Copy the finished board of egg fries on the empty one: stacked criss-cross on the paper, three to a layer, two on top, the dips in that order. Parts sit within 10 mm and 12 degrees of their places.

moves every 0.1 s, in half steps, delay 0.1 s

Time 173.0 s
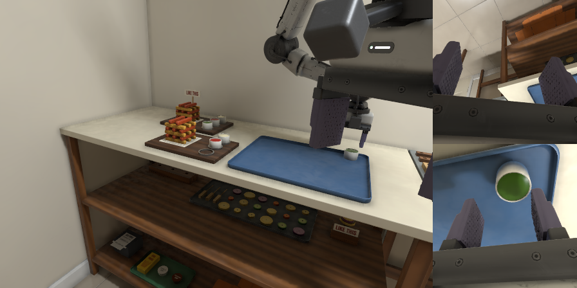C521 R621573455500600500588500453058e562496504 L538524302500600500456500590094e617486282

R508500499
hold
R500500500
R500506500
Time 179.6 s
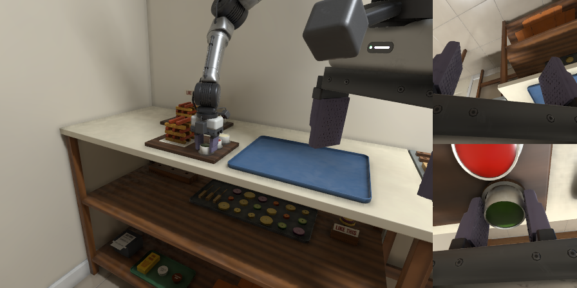C521 R496579448500600500588500453043e512468494 L538524302500600500456500590094e617486282

hold
hold
hold
hold
R500478502
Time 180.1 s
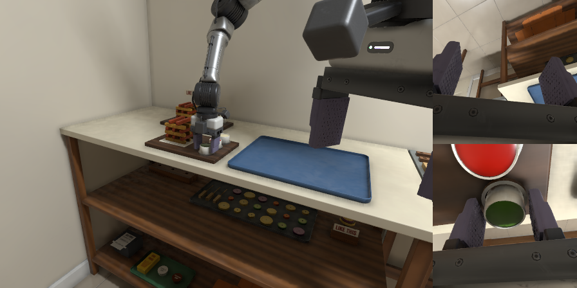C521 R496579448500600500588500453053e512468494 L538524302500600500456500590094e617486282

R502452500500500500540
R502420498
R507400491
R520396476
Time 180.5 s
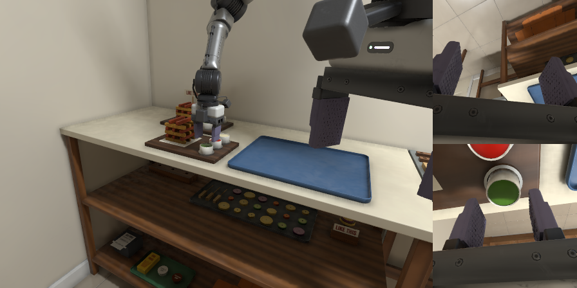C521 R496567447499600500588501453053e511462499 L538524302500600500456500590094e617486282

R532408460
R535434456
R528458465
R518480480
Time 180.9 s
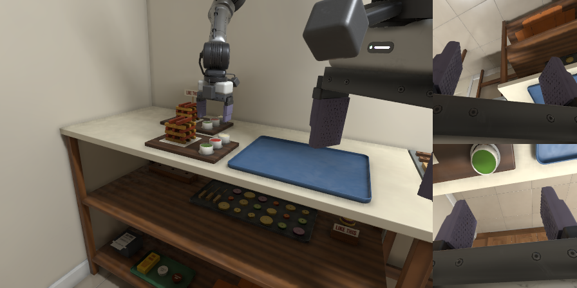C521 R502550440499600500588501453083e510454504 L538524302500600500456500590094e617486282

hold
hold
hold
hold
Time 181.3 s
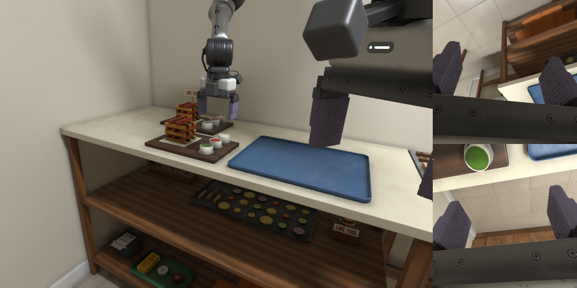C521 R504548438500600500588500453093e510453504 L538524302500600500456500590094e617486282

hold
hold
hold
hold
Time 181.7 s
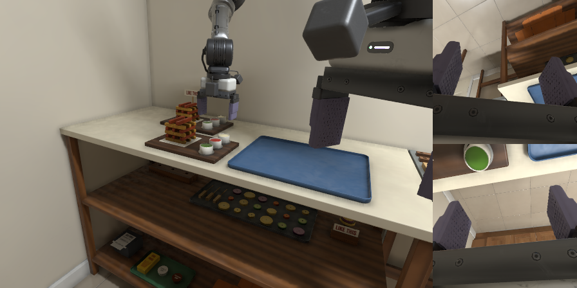C521 R504548438500600500588500453093e510453504 L538524302500600500456500590094e617486282

hold
hold
hold
hold
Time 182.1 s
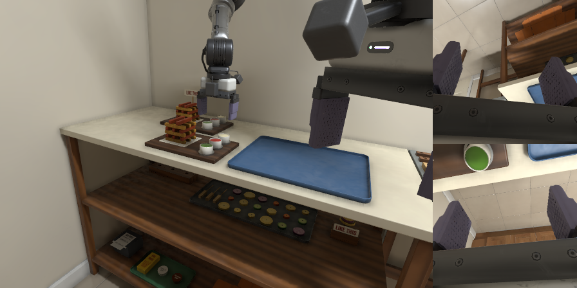C521 R504548438500600500588500453093e510453504 L538524302500600500456500590094e617486282

done
